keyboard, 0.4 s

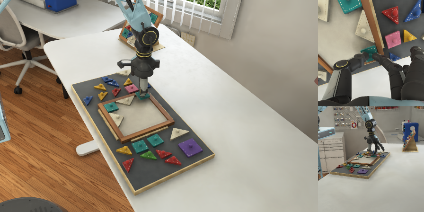R -14 737 960, 0 100 7, -14 -7 99, 7, tips 0 -18 176, 30 111 167, 0 13 178, -30 111 167. Base. Camera 822, 5 65 76, 100 -8 0

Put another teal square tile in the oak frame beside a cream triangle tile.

> f3 s1 x7
